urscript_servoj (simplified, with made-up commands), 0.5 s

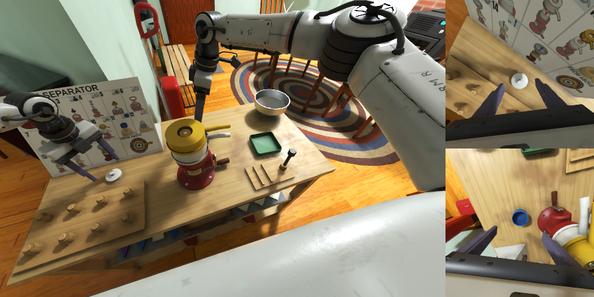R joints 101 13 -106 56 -66 75 -33, 605 -57 166, 6 21 -98, -96 29 0, 124. L joints 96 47 -112 81 -83 73 -99, 529 321 56, 0 0 -100, 75 -66 0, 85. Torso joints 268. Base. Head -15 52. Camera 143 -20 520, 60 -16 -78, -26 -96 0
right: servoj([1.7699, 0.2305, -1.8496, 0.9860, -1.1583, 1.3041, -0.5827])
right: rq_move(8)
left: servoj([1.6804, 0.8235, -1.9615, 1.4149, -1.4479, 1.2766, -1.7302])
left: rq_move(86)
set_torso([0.268])
set_base([0.000, 0.000, 0.0000])
set_head([-0.2671, 0.9009])

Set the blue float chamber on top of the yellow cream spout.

right: servoj([1.6991, 0.1558, -1.9088, 0.9372, -1.2083, 1.2317, -0.3849])
